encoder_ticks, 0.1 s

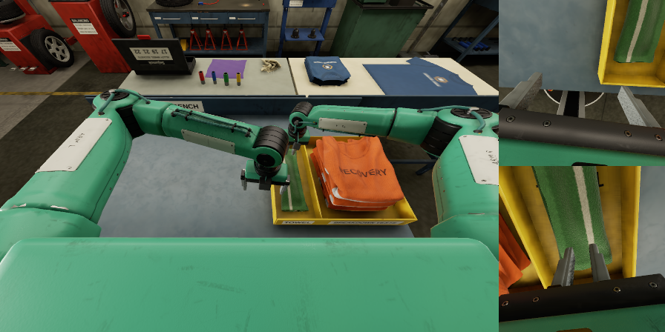R joints 81 37 -102 93 -99 73 59, 605 -185 900, 0 0 -100, 1 100 0, 22. L joints 82 12 -94 120 81 -89 102, 369 -46 1006, 0 1 -100, -12 -99 -1, 110. Torso joints 718. Base. Head 0 56. Camera 127 -1 1496, 56 0 -83, 0 -100 0
2972,2467,883,3108,925,2873,2716,22,2987,2180,981,3411,2967,1030,3203,110,718,0,0,2048,2049,2684

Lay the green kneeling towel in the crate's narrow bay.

2971,2482,880,3143,915,2874,2739,22,2997,2256,989,3476,2978,1026,3162,110,718,0,0,2048,2049,2684
